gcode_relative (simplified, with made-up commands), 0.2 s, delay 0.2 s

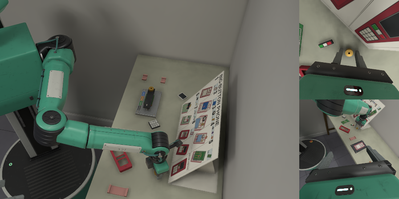R 593 -58 297, -12 79 -61, 83 42 37, 110. L 606 426 15, -1 0 -100, 99 -11 -1, 39. Base. Camera 1100 133 1126, -58 30 -76, 46 89 0

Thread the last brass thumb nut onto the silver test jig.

T2 G91 G1 X0.0 Y0.0 Z0.0 A0.0 B0.0 C0.0 S17.3
